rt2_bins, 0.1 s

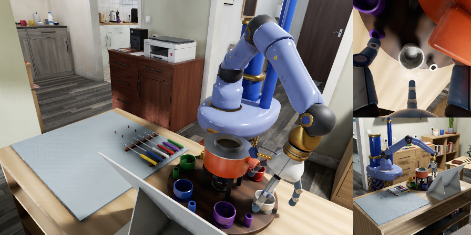R 461 345 76, 4 -21 -98, -100 5 -5, 133, tips 0 -74 149, 65 37 149, -65 37 148. Base. Camera 1013 420 531, -72 -54 -44, -62 79 6

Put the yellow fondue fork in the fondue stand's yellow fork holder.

0 128 128 128 128 128 128 0 128 128 128 128 128 128 128 128 128 128 128 128
